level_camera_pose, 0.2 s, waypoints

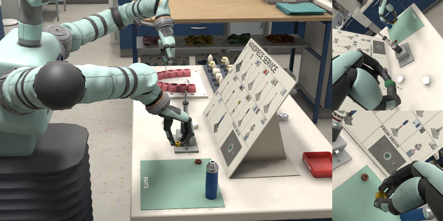R 29 554 1053, 0 100 0, 99 0 15, 11, tips 13 27 105, 20 51 105, 5 50 105. L 2 457 1411, 0 100 0, -40 0 92, 4, tips 15 -27 90, 16 -48 92, 5 -38 54. Base. Camera 642, 0 40 91, 100 0 0
R507638513500600500599500515011t500500500i500500500m500500500 L500614603500600500460500592004t500500500i500500500m500500500 B500500500

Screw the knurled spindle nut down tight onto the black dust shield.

R510621529500600499595500532000t501510497i499496499m500495498 L500614603501600499459501591000t500497499i500504498m500501501
